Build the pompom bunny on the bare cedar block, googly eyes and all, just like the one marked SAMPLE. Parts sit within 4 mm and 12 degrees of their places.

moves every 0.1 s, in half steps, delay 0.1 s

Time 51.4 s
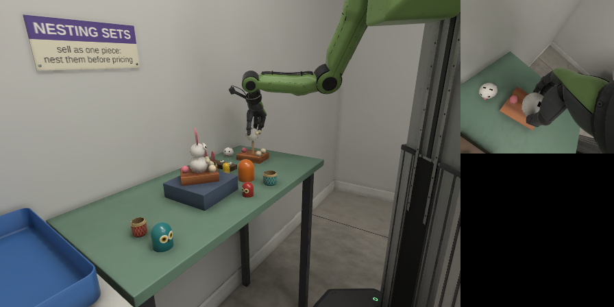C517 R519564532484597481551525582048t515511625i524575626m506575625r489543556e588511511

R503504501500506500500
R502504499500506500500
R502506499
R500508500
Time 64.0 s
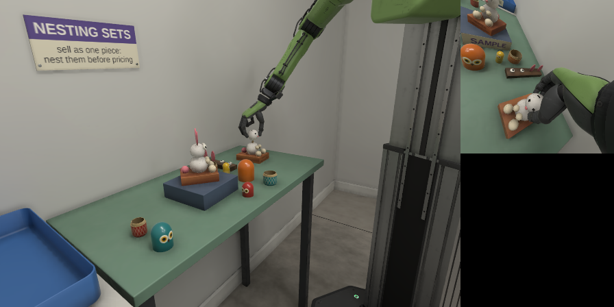C517 R519565531503600500401503490040t515518624i524573625m506573625r490543555e584459551

R500500500
hold
R502502500
R500504500500500502500
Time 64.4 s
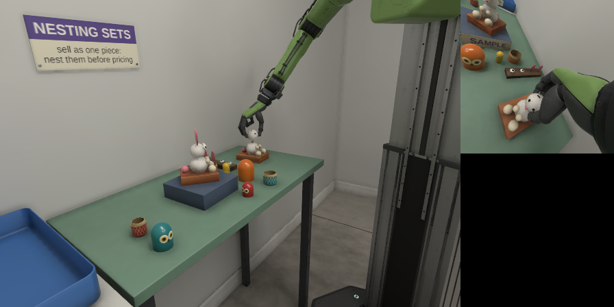C517 R518565531503600500401503490040t515518624i524573625m506573625r490543555e584459551

R500506500
R500506500500500502500
R500508498500500504500
R500508498
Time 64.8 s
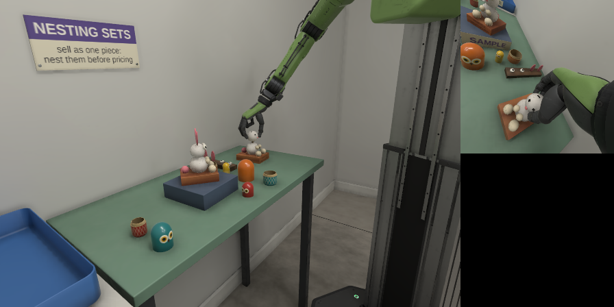C517 R518566531501600500400501490040t515518624i524573625m506573625r490543555e586461550

R502508500
R502508500500500502500
R500508498
R500508500500500502500t500521495
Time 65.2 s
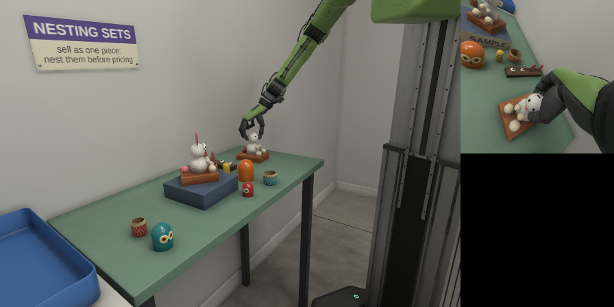C517 R519568531499600500400499490040t515518624i524573625m506573625r490543555e588465549

hold
hold
R500500500
hold
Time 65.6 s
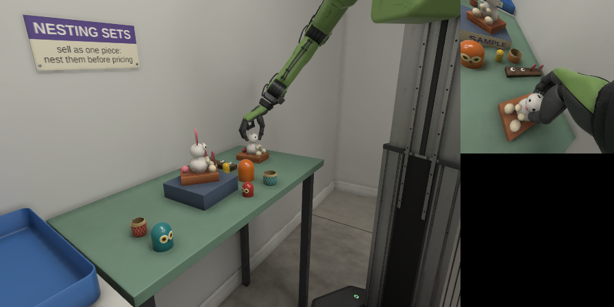C517 R519569531498600500400498490040t514518624i524573625m506573625r490543555e590466549

hold
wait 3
Rt500511498i500495499m500494498
Rt500501500i500499500m500499500
Rt500499500i500501500m500501500
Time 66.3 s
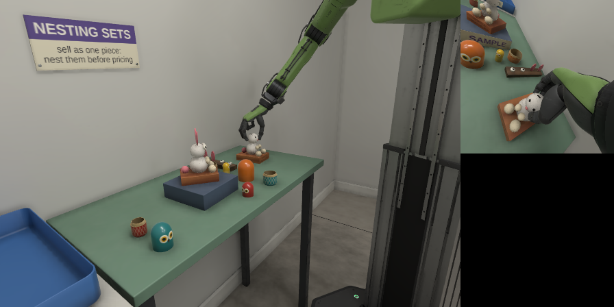C517 R519569531498600500400498490040t514518624i524573625m506573625r490543555e589466549

Rt500498500i500503500m500503500
Rt500497500i500504500m500504500
Rt500494500i500507500m500508500r500499502
Ri500507500r500499505
